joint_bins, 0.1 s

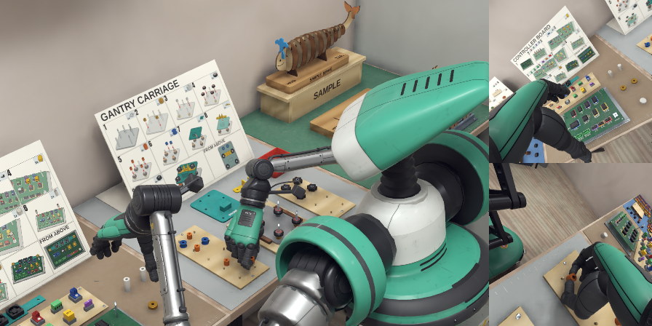R joints 74 34 -78 98 100 -69 -56, 413 9 857, 1 0 -100, -39 92 0, 1, tips 18 34 106, 18 58 107, 7 43 66, -10 41 58, -21 40 53. L joints -12 73 61 131 85 -98 25, 363 380 1115, 0 0 -100, -100 0 0, 96, tips 15 12 123, 21 -106 124, 4 -106 125, -13 -107 122, -28 -104 102. Torso joints 236. Base. Camera -592 1088 2065, 58 -61 -53, -73 -68 -1

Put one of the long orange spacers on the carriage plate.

133 136 129 132 135 125 125 1 128 128 128 128 128 128 128 128 128 127 129 127 128 128 128 128 129 128 128 128 128 128 255 128 128 128 128 128 128 128 128 128 128 128 128 128 128 128 127 128 128 128
